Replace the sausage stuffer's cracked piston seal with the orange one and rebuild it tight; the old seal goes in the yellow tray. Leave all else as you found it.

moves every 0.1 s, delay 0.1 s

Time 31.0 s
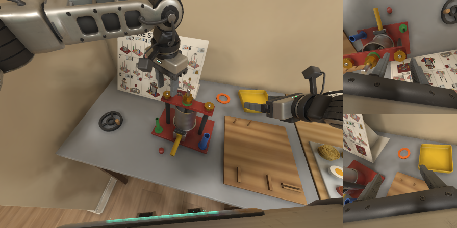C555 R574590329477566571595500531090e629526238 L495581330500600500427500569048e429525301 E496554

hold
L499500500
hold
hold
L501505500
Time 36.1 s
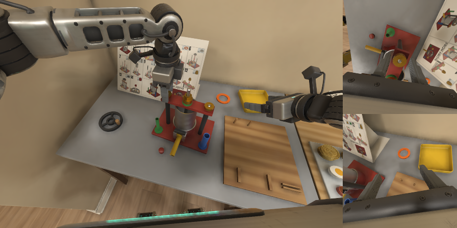C555 R574591329476566571595500531090e629526238 L495586330500600500544500590044e430526301 E496554

L500500500500560500500
L500500500500561500500
L499500500500561500500
L499500500500561500500
L500500500500560500500
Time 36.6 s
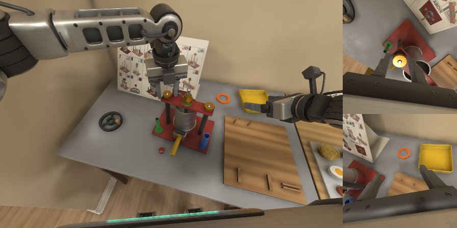C555 R574591329477566571595500531090e629526238 L495586330500600500599500510044e429527301 E496554

L501500500500560501500
L501500500500561500500
L500500501500561500500
L499500501500560500500
L500500500500560500500
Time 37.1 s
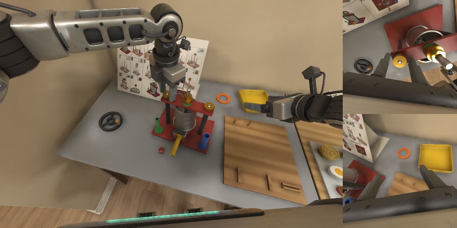C555 R574591329477566571595500531090e629526238 L495586331500600500543500410044e430527301 E496554

L500500500500560500500
L500500500500561500500
L500500500500561500500
L500500500500560500500
L500500500500560500500
